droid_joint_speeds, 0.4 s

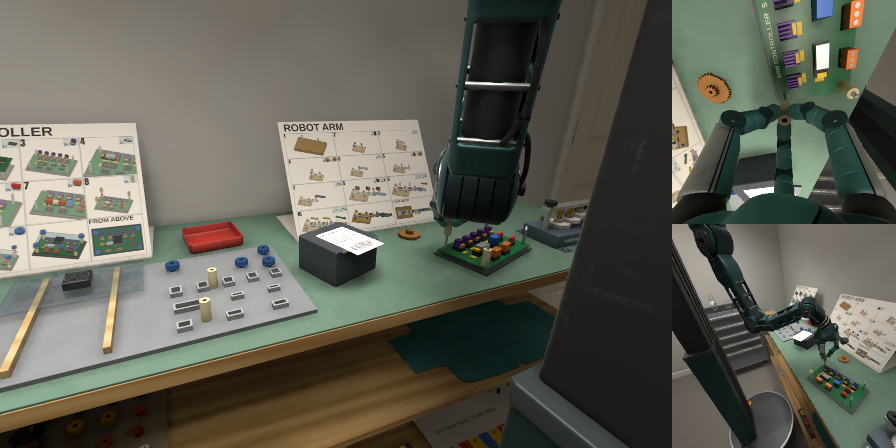R joints 45 10 103 12 -74 163, 391 -279 89, 0 0 -100, -89 45 -1, 10, tips 0 -12 152, 12 7 152, -12 7 152. Torso joints 796. Base. Camera -170 290 365, 83 -43 -36, -45 -89 3

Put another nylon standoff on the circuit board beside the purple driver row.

[0.00, -0.04, -0.18, 0.02, 0.22, -0.05, 1.00, 0.000, 0.000, 0.000, 0.000, 0.000, 0.000, 0.002, -0.001, -0.002, 0.000, 0.000, 0.000, 0.000]
